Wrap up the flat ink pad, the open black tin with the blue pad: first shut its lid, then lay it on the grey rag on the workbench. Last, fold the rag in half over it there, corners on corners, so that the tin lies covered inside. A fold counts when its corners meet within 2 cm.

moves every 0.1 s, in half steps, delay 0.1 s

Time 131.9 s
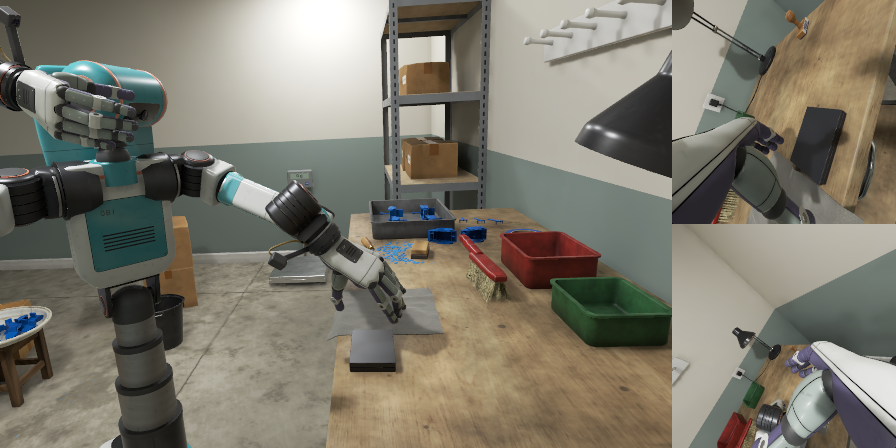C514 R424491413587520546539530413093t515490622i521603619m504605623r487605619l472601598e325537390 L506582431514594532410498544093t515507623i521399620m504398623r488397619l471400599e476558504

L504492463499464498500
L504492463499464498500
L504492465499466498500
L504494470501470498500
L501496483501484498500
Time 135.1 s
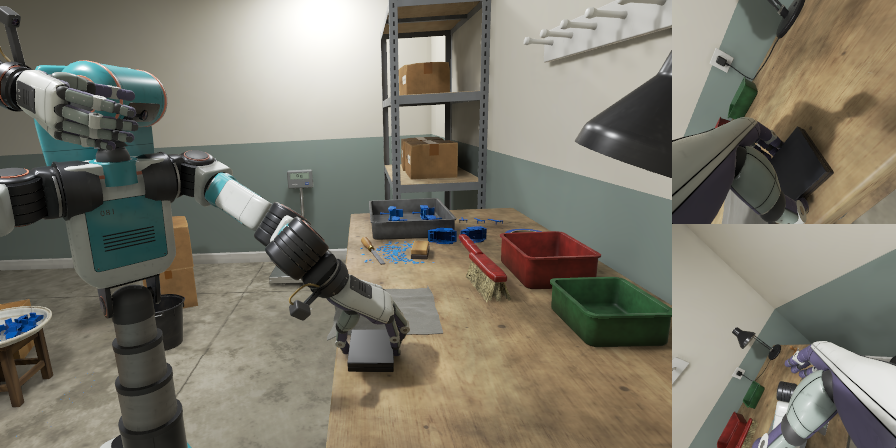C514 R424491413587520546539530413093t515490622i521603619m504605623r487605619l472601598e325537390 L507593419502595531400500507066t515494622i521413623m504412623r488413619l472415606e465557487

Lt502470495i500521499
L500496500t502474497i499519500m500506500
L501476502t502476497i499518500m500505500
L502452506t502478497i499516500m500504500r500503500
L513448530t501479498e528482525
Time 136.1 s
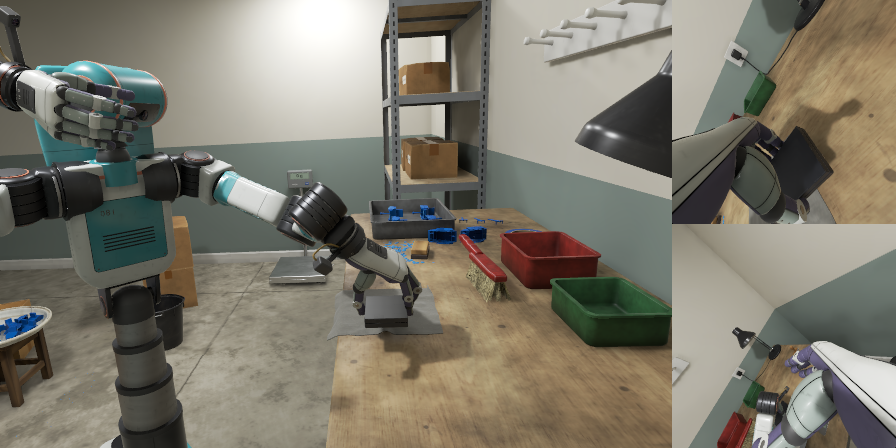C514 R424491413587520546539530413093t515490622i521603619m504605623r487605619l472601598e325537390 L518582439502595530400500506067t515495623i521413623m504412623r488416619l472418606e477557505

L544498585500498500500e528508575
L543500581e523506572
L535510571e518508561
L528518554502498499500
L517528530
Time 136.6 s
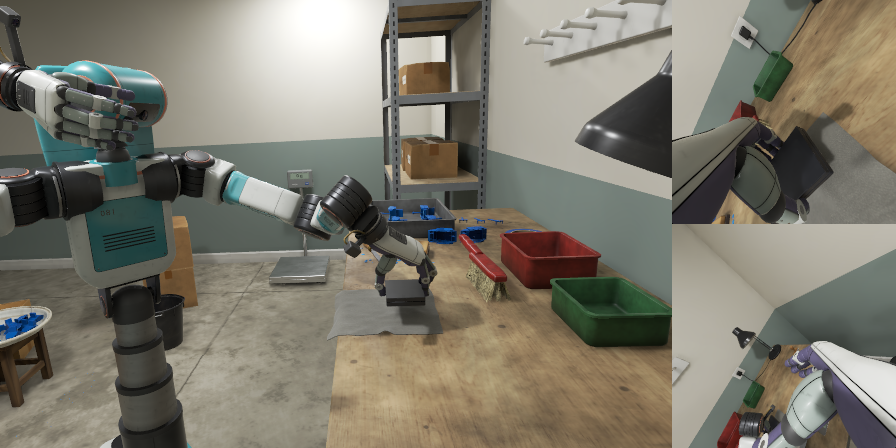C514 R424491413587520546539530413093t515490622i521603619m504605623r487605619l472601598e325537390 L528584459502595530400500505067t515495623i521413623m504412623r488416619l472418606e483560524

L506534513
L502534506
L501530502
L500518500
hold
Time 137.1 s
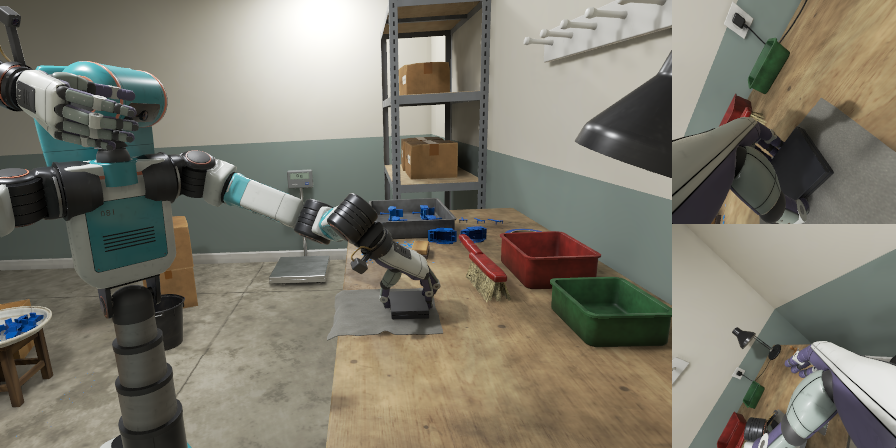C514 R424491413587520546539530413093t515490622i521603619m504605623r487605619l472601598e325537390 L529592461502595531400500505067t515495623i521413623m504412623r487416619l472418606e482563526

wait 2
Lt501486499i499511500m500503500
Lt500495500i500504500m500501500r500501500
Lt500501500i500499500m500499500r500499500
Ll500499500
Lt500501500m500499500r500499500
Lt500501500i500500501m500499500r500498500l500498499
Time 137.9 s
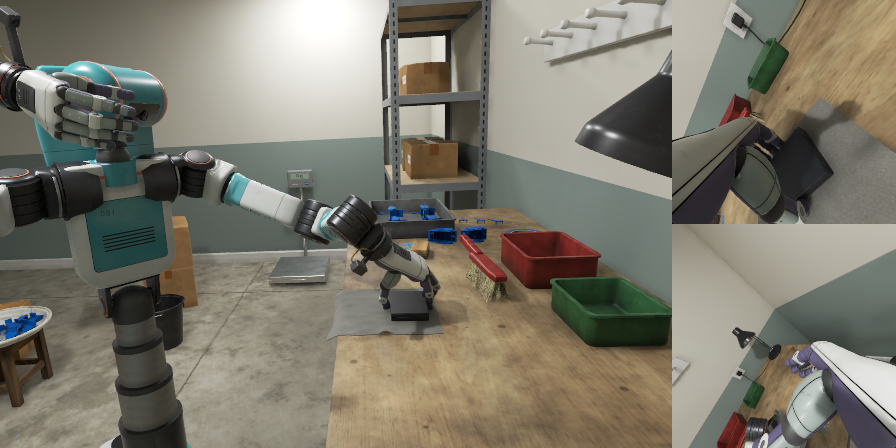C514 R424491413587520546539530413093t515490622i521603619m504605623r487605619l472601598e325537390 L529592461502595531400500505071t514496623i521411622m504410623r487415619l472417606e482563526

Lt500503500i500498500m500497500r500496500l500497499
Lt501506499i500493499m500494500r500489500l500495498
Li500492498m500493500l501494498
Lt501502500i500496499m500496500r500493500l500493497
Lm500499500r500498500l500493497
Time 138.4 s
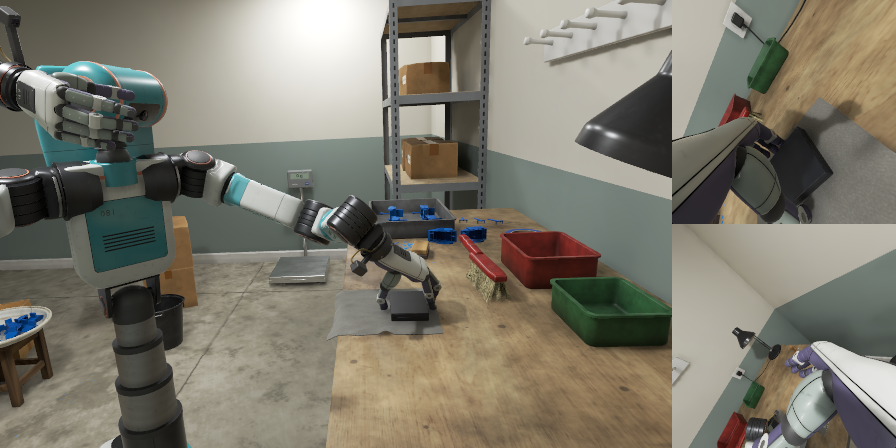C514 R424491413587520546539530413093t515490622i521603619m504605623r487605619l472601598e325537390 L529593461502595531400500505084t515502622i522403621m504403623r487404619l472410604e482564526

Lt500499500
Ll500498499
Li500501500
hold
L498494501l500501501
L498486501
L500470500l500500501
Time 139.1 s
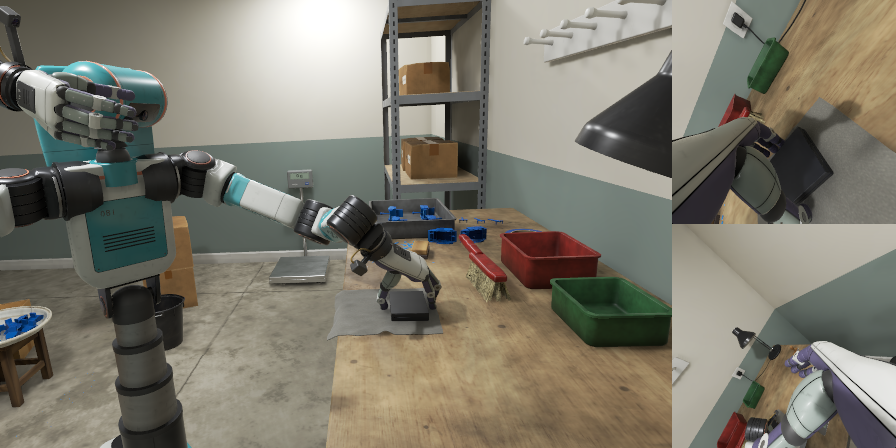C514 R424491413587520546539530413093t515490622i521603619m504605623r487605619l472601598e325537390 L529592461502595531400500505082t515501622i521405621m504403623r487403619l472406602e482563526

L501458502l500499499
L500448500
L500446500
L498464501
hold
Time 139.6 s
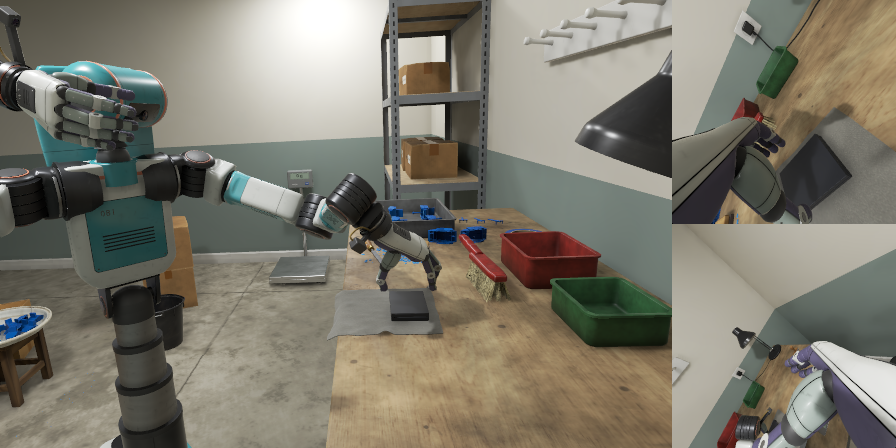C514 R424491413587520546539530413093t515490622i521603619m504605623r487605619l472601598e325537390 L529580461502595531400501505082t515501622i521405621m504404623r487403619l472405602e483558524

hold
hold
R501500502
R504502507506498498500
R513508517516494497500e504504501
R521514529529488498500e500506500
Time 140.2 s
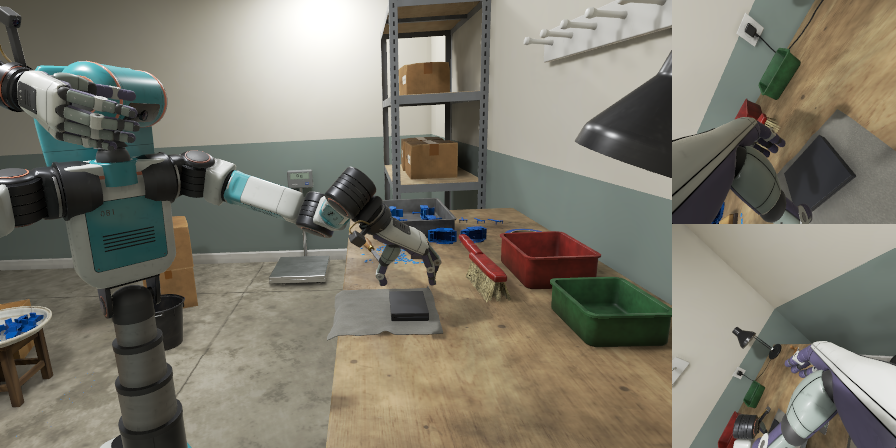C514 R425492415586518547540533415093t515490622i521603619m504605623r487605619l472601598e326538390 L529580461502595531400500505082t515501622i521405621m504404623r487403619l472405602e483558524

R528520540541484498500e506512500
R532522547553482497500e509516502
R537526556566480499500e509518502
R537526562578478502500e511520501
R537528562592478507500e513524502
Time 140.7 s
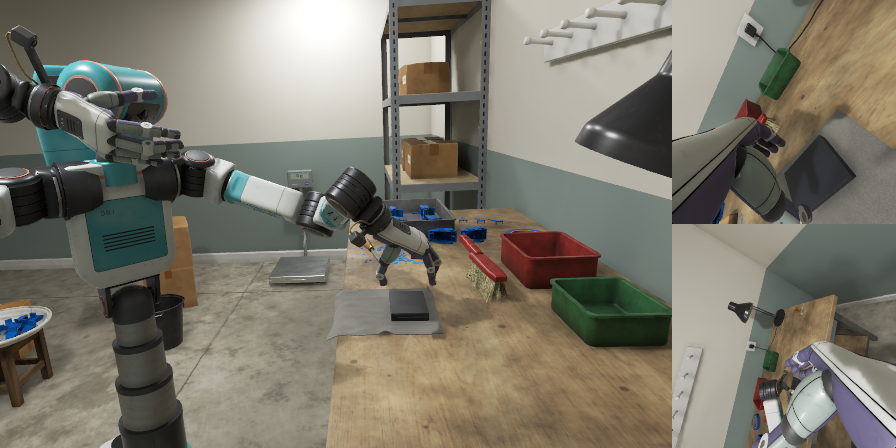C514 R434497428577489562552567448093t515490622i521603619m504605623r487605619l472602598e328542390 L529580461502595531400500505082t515501622i521405621m504404623r487403619l472405602e483558524

R536528558604480513500e514528504
R534528553614480521500e514530506
R536530544622480527500e514532506
R539534532629482533500e514534506
R541540519633484540500e515536508
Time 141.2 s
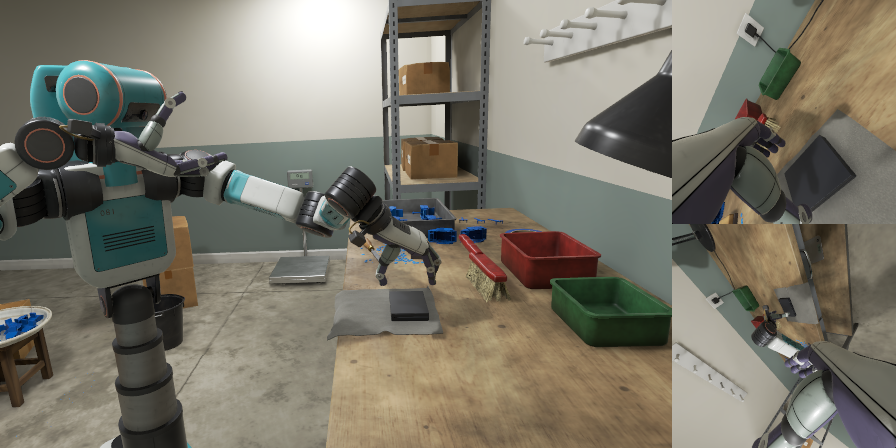C514 R444503441574445537538581544093t515490622i521603619m504605623r487605619l472602598e332550392 L529580461502595531400500505082t515501622i521405621m504404623r487403619l472405602e483558524

R542548507636486545500e515538510
R543560498637488549500e514538511
R543574491634492550500
R542586486629494550500
R539596484625498549500
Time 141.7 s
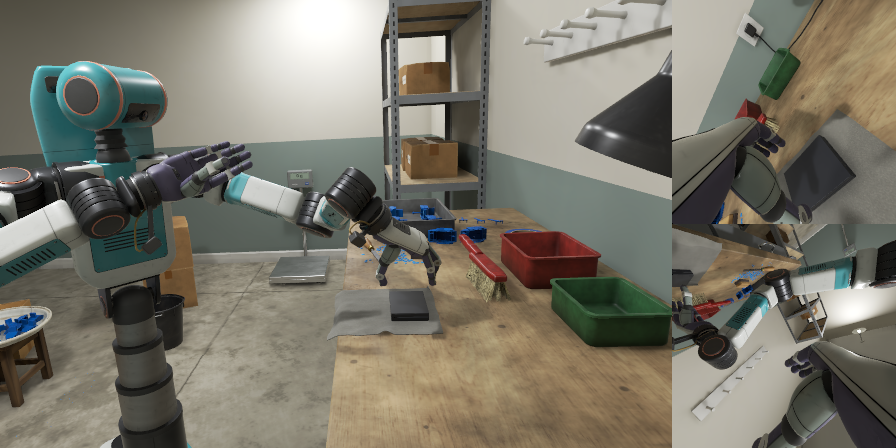C514 R456521439595474484513485598093t515490622i521603619m504605623r487605619l472602598e336560395 L529580461502595531400500505082t515501622i521405621m504404623r487403619l472405602e483558524

R535604484616502547500e508530512
R528608488607506544500e505524511
R518608491597510538500e503524512
R511602495583512536500e503522510
R506592498572512531500e504518507
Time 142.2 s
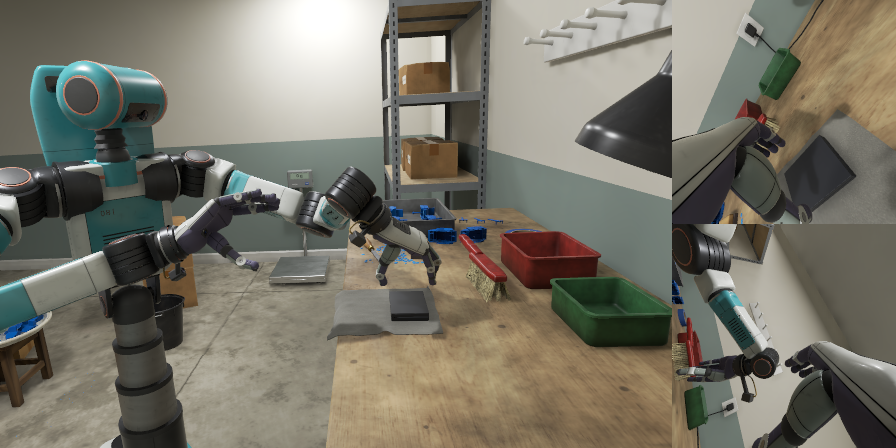C514 R464552435592535484538417540093t515490622i521603619m504605623r487605619l472602598e337568398 L529580461502595531400500505082t515501622i521405621m504404623r487403619l472405602e483558524

R500580500557512525500e502514508
R498562501543512519500e502510506
R496542501529508514500e503506503
R498524501515504508500e501504502
R498508501505502503500
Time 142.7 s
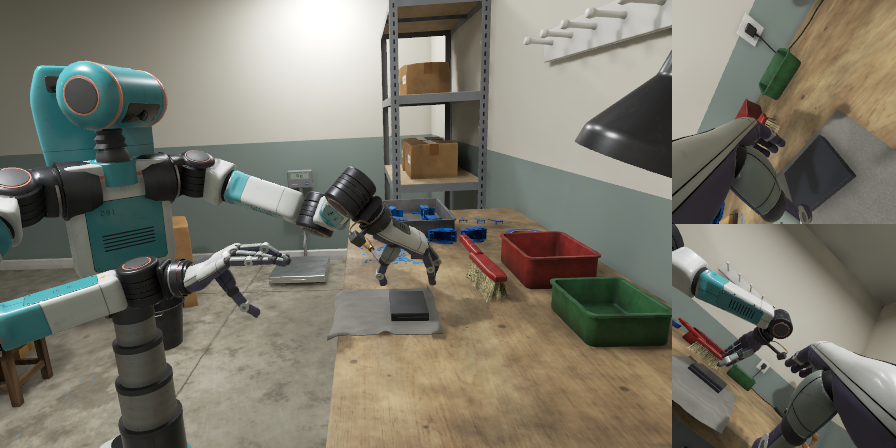C514 R464571436582557496557418498093t515490622i521603619m504605623r487605619l472602598e338571400 L529580461502595531400500505082t515501622i521405621m504404623r487403619l472405602e483558524

R499500502
hold
hold
Rt500502500i500499501m500498500r500498500l500499501 L491498513491504490500t500498500i500512502m500501500r500502500l500501501
Rt500505500i500496501m500495500r500495500l500497502 L483496528481508478500t500495500i500515502m500504500r500505500l500504502e506518571
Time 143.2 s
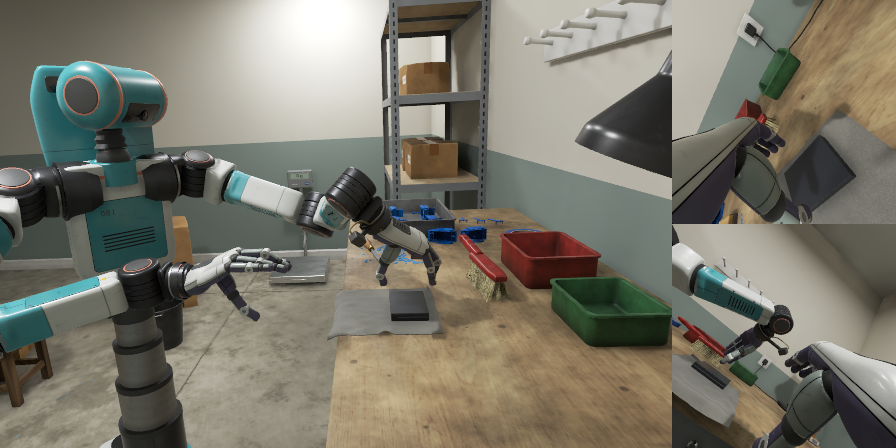C514 R464572436582557496557418497093t515490622i521603619m504605623r487605619l472602598e338571400 L529580461503595530400501505082t515501622i521405621m504404623r487403619l472405602e484559527

Rt500508500i500492502m500492500r500492500l500494503 L480498537479510473500t500492500i500516501m500508500r500508500l500507503e504518586
Rt500510500i500491503m500490500r500490500l500493504 L477498536479508473500t500490500i500512500m500510500r500510500l500509503
Rt500511500m500489500r500490500l501492504 L476498532478508473500t500490500i500505500m500511500r500511500l500509503
Rt500511500i500494502m500489500r500489500l501493503 L479498533478510473500t500492500i500503500m500511500r500511500l501510502
Rt500511500i500493501m500489500r500489500l501493503 L479498535479510473500t500493500i500503500m500511500r500511500l501509502
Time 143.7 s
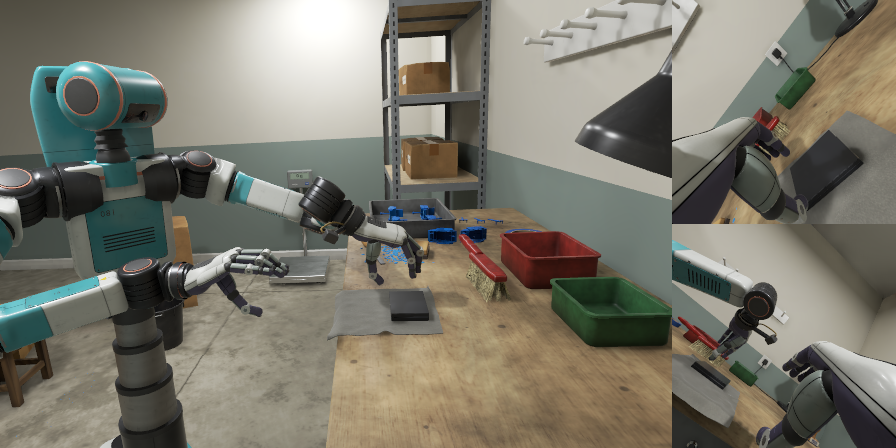C514 R464571436582557496557418497074t515503622i521593622m504592623r488592620l472592603e338571400 L524579470529595509405528511054t515489622i521425623m504416623r487417619l472416606e483564550

Rt500509500i500491501m500489500r500489500l500492503 L479500535479508473500t500494500m500506500r500505500l500502501
Rt500506500i500490501m500489500r500489500l500491503 L479500533480508475500t500493500m500506500r500505500l500501500
Rt500505500i500489500m500493500r500490500l500490502 L479500533480508475500t500500499i500502500m500502500l500503500
Rt500505500i500490500m500495500r500495500l500495501 L480500533478510473500t501489498i499508499m500506499
Rt500506500m500496500r500497500l500496501 L480502533478510473500t500501500i500499500m500501500
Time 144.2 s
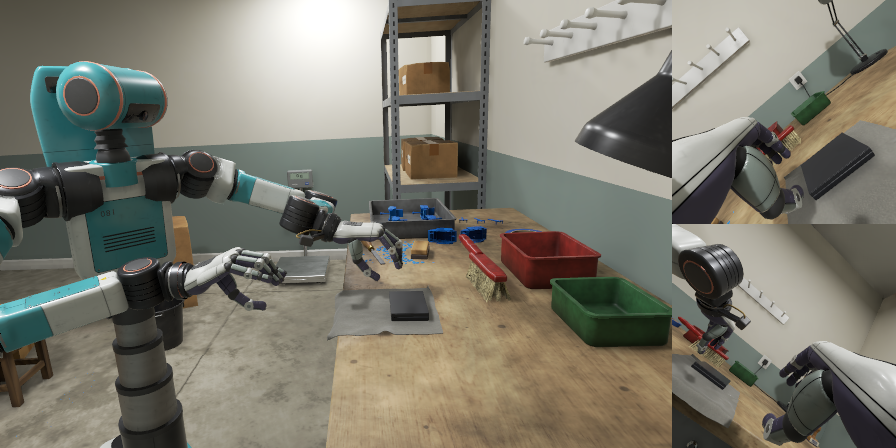C514 R464571436582557496557418497047t515515622i521579623m504576623r488575620l472578607e338571400 L519579478553584488416554510039t515481622i521429623m504426623r487426620l472424607e478562571

Rt500506500i500499500l500498500 L479502535479508473500t499500501i500497500
Rt500501500i500498500 L479502533479508473500t499499500i500498500m501500500
Rt500501500l500499500 L473504529481508470500t500499500i500498500m500499500l501502501
R502502501t500501500l501498500 L462506526485508469500i500499500
R512522507501498498500 L444510516490506467500l500501500e488514510
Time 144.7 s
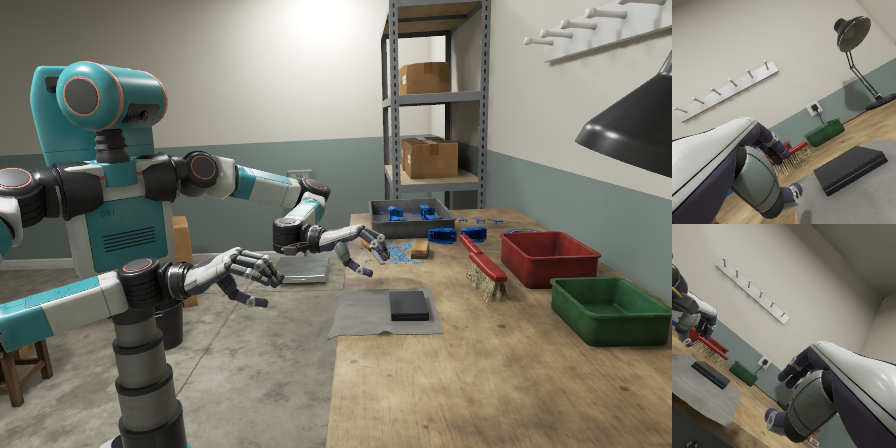C514 R464571436582557496557418497038t515520622i521573623m504573623r488574620l472576607e338571400 L513579486571563468435576504035t515478622i521428623m504427623r487427620l473426608e473557585

R527542513502496493500 L429516508494502466500l499499500
R539560520504494491500 L418524503497500470500
R546570522504494491500 L412534505499498475500
R551572518503494489500e529588583 L418546505l500499500
R556568513501496489500 L437556504
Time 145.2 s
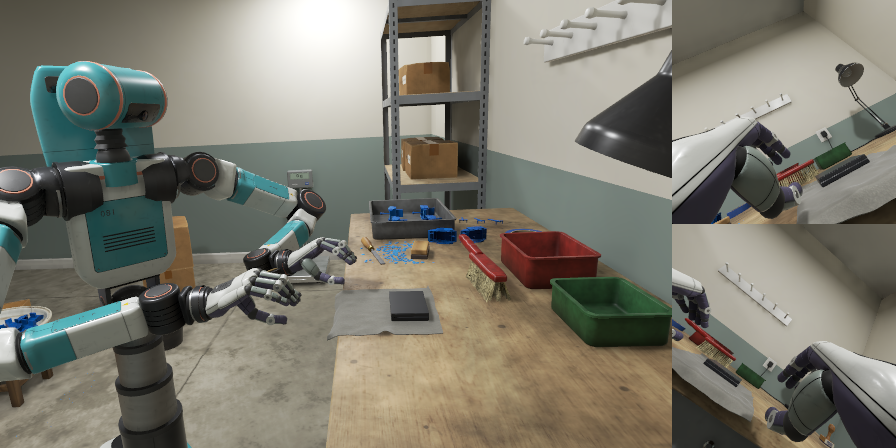C514 R474586441586551501552414498037t515521622i521573623m504573623r488574620l473574607e344591415 L493585488584541465457590502036t515478622i521427623m504427623r487427620l472426608e467572582

R556556506500498494500 L471558500500500506500
R552538501501500496500 L502550499501500510500
R545520497 L523530500
R537508498 L531510499
R530498497 L533500499
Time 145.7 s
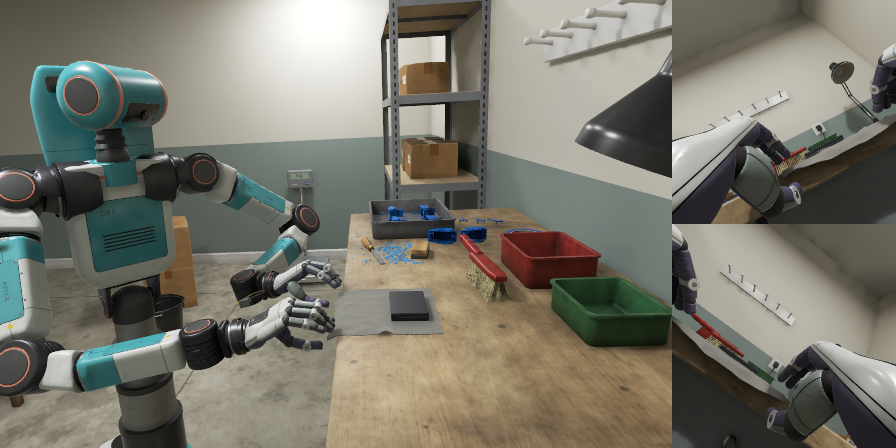C514 R488597442588547503547412498037t515521622i521573623m504573623r488574620l473574607e354603436 L490597488583544465453588502036t515478622i521427623m504427623r487427620l472425608e465576581

R527496498 L527498498
R516496497 L516496499
R504494499 L504492499
R498486501 L498486499
R498480501 L498482501
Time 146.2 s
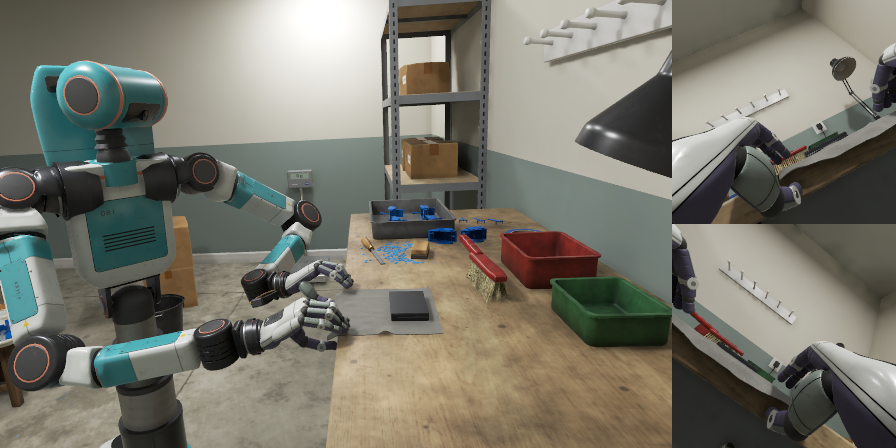C514 R492596441588547503547412498037t515521622i521573623m504573623r488574620l473574607e358602436 L494596488582545465453588502036t515478622i521427623m504427623r487427620l472425608e466574581

R500480500 L501480502
R501480502 L500480500e510486499
R498482501 L500482500
R498486499 L500486500
R500492500 L500490500
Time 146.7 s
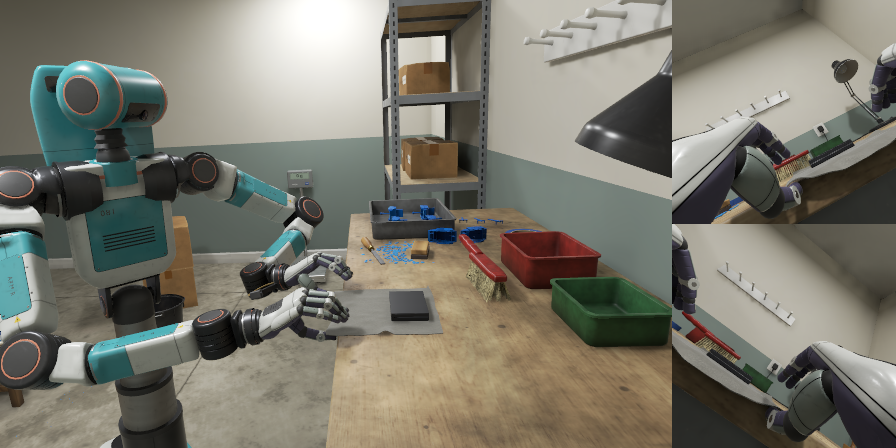C514 R492591441588547503547412498037t515521622i521573623m504573623r488574620l473574607e358597429 L495591488582545465453588502036t515478622i521427623m504427623r487427620l472425608e468571582

hold
R500498500
L498500501
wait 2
R498498501
hold
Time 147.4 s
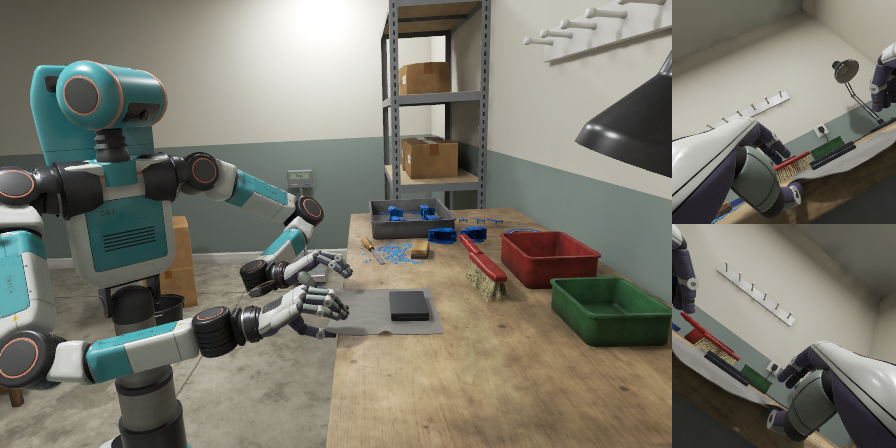C514 R492590441588547503547412498037t515521622i521573623m504573623r488574620l473574607e359597428 L495590488582545465453588502036t515478622i521427623m504427623r487427620l472425608e468571582

hold
R500498500
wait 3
R498500501t500504500i500495500m500496500r500495500l499493501 L498500501501500502500t500497500i500502500m500504500r500504500l500503500
R498502501501500502500t500506500i500493500m500495500r500494500l499491501 L498502501t500495500i500504500m500505500r500505500l500505500
R498502501501500504500i500493500m500495500r500494500l500494500 L498502501499500502500i500504500m500505500r500505500l500505500
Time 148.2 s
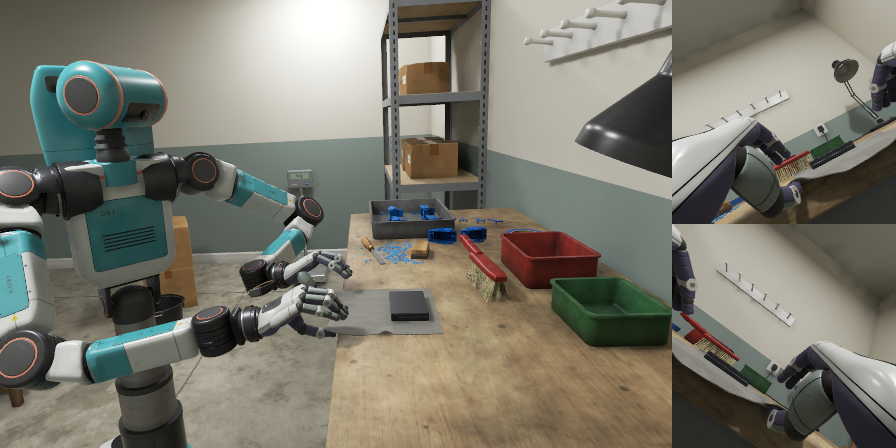C514 R492590441588548503548412498030t515524622i521569623m504570623r488570620l472568608e358596427 L494591488582545465452588502031t515476622i521429623m504430623r487430620l472428608e468571582

R498502501499500504500t500505500i500493500m500495500r500494500l500501500 L498502501499500504500t500496500i500504500m500506500r500505500l500506500
R496502501t500505500i500493499m500495500r500494500l500501500 L498502501t500496500i500504500m500505500r500505500l500506500
R496502501501500504500t500505500i500494499m500495500r500494500l500497500 L498502501501500504500i500504500m500506500r500505500l500506500
R498502501t500506500i500495499m500495500r500494500l500500499 L496502501t499496500i500504500m500506500r500505500l500505500
R498500501499500502500t500506500i500495499m500495500r500494500l500501500 L498500501501500502500t499496500i500504500m500506500r500505500l501504500
